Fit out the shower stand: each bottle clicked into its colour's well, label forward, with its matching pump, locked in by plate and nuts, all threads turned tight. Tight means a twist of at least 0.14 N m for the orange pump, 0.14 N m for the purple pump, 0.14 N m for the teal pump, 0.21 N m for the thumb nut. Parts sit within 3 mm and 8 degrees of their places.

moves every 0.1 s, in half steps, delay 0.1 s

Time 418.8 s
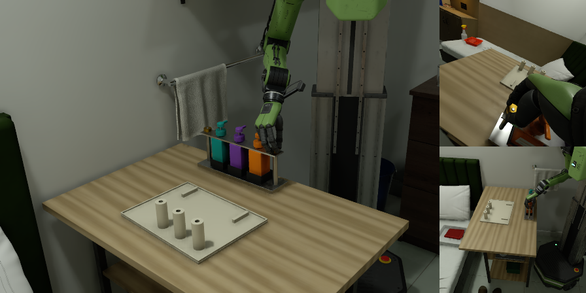C523 R539655595518597484436499423016t513530624i524558625m508564625r490543556e552598695

Rt510533486i496487494
Rt509532487i500503500m498482493
Ri501510500
Ri502510499
Rt508530487i502510499
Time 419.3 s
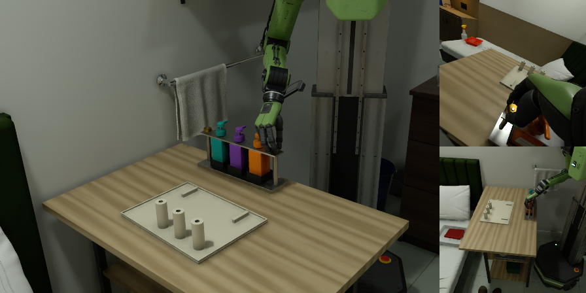C523 R539655595518597484437499423018t514531624i525562625m507565626r490543556e552598695

Ri502511499
Ri501506500
Ri500501501
hold
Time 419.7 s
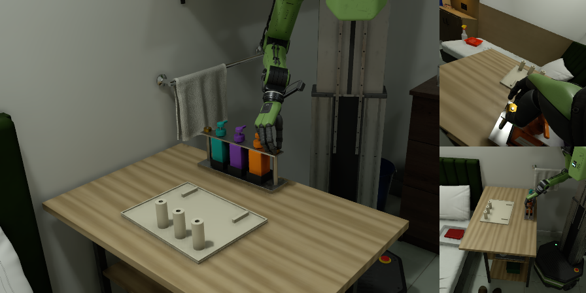C523 R539655595518597484437499423024t515531624i527575624m507566626r490543556e552598695

hold
hold
Rt515485500m501510500
Rt519478499m501513500
Rt519479498m501513500
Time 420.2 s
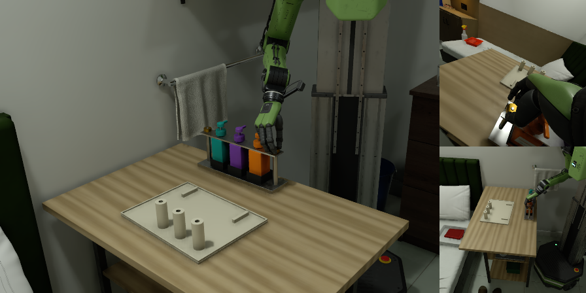C523 R538655595518597484437499423025t518530624i526573625m507567626r490543556e552598695

Rm501516501
Rt499502500m500512502
Rt494507502i497500500m498498501
Rt494507502i496500500m497491500
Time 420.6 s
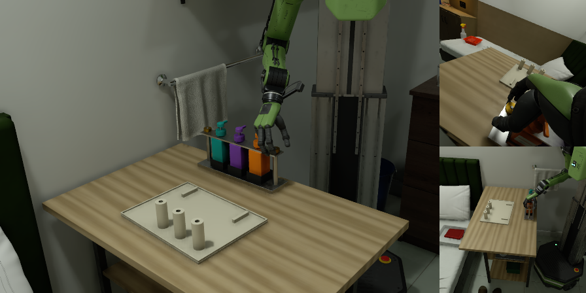C523 R538656596518597485436500423053t535511622i526573625m508584626r490543556e552598695

Rt496504501i496500500m497491499
hold
Rm499498499
Rm499497499
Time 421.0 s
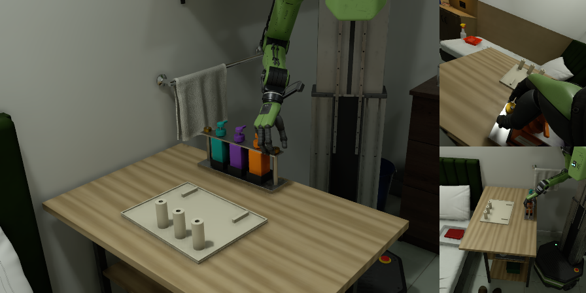C523 R538656595519597485436500423041t529518624i522573625m504575625r490543556e552598695

Rm498496499
R500500500501498502500
R502500499508486510500m499497500
R503500497514474520500m501498501
R505500496516468524500m502500502
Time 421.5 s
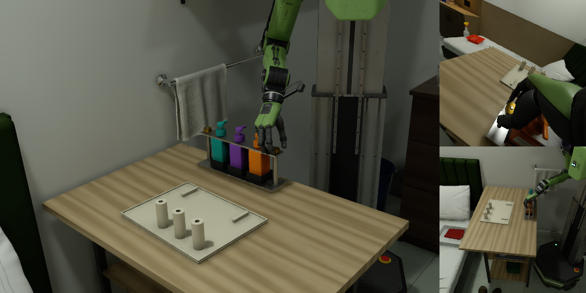C523 R538656595515598489441500419040t529518624i522573625m503572625r490543556e552598694

R506500498513466523500m504502502
R506500500512466523500m504504501
R506500500510468520500m502503499
R504500499505480513500m498501499
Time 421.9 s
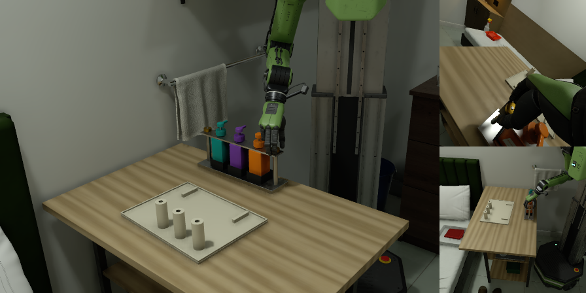C523 R538656595499600500462500407041t529518624i522573625m507574627r490543556e555601691

Ri499500500m497499499
hold
hold
Rt493516500m499491501
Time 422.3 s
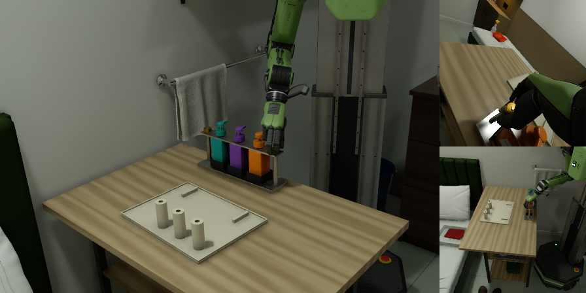C523 R538656595495600501468500405041t529518624i521574625m504574626r490543556e556601691

Rt493520500m499490500
Rt495520499m500489499
Rt498518498m501487497
Rt497526493
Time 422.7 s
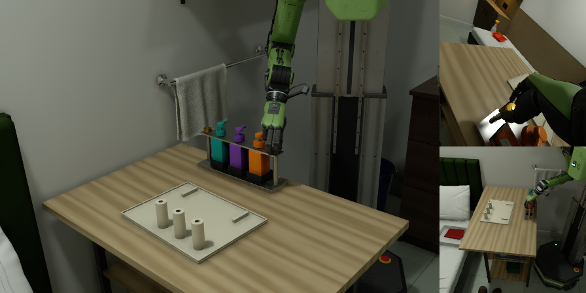C523 R538655595495600501467500405028t523529626i521574625m503571628r490543556e556601691

R500502500t496531490
Rt493531489
Rt493531489
Rt494531489
